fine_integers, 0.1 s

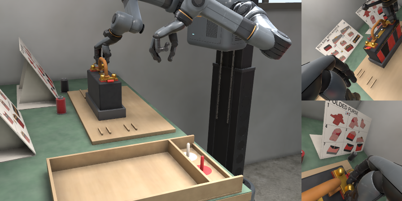R 623 -137 192, -1 1 -100, 25 -97 -1, 9, tips 16 33 123, 25 61 124, 6 58 124, -13 41 60. L 599 266 288, -1 1 -100, -82 57 1, 22, tips 17 -27 124, 25 -66 125, 6 -66 125, -13 -41 66. Base. Camera 1335 1162 519, -57 -76 -32, -80 60 1
62259,-13678,19250,-31060,-3979,61,941,1633,3338,12299,2478,6095,12405,560,5765,12370,-1328,4062,5988,59931,26640,28796,14526,-27824,-169,2245,1652,-2742,12384,2525,-6623,12507,560,-6650,12483,-1314,-4050,6631,0,0,0

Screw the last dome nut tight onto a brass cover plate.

62379,-13695,19232,-31274,2709,75,0,1633,3438,12299,2478,6195,12405,560,5865,12370,-1326,4058,6190,59947,26613,28824,14528,-27827,-157,2259,1647,-2762,12381,2535,-6612,12426,560,-6678,12457,-1333,-4048,6641,1,0,-1
